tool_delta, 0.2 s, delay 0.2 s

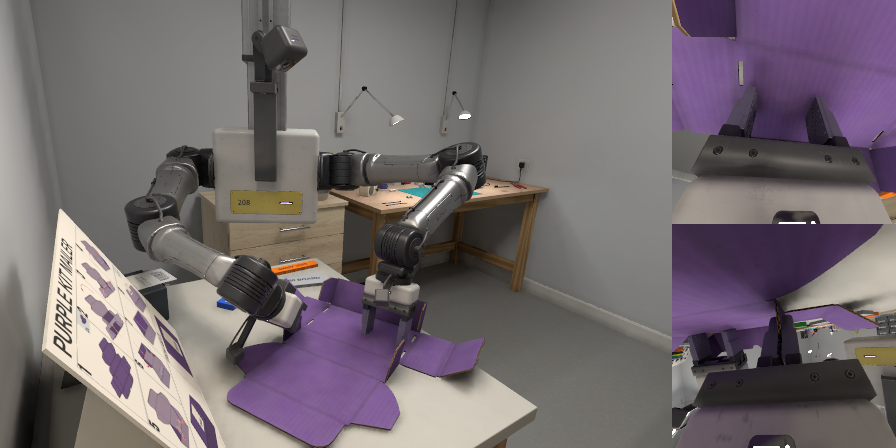R -69 403 675, 35 72 61, -87 0 49, 2. L 114 419 676, -10 98 -18, -87 0 50, 62. Base. Camera 437, 1 29 96, 100 -4 0

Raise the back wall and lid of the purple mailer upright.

R483501504499534500498 L496502511500500500501 B500500500
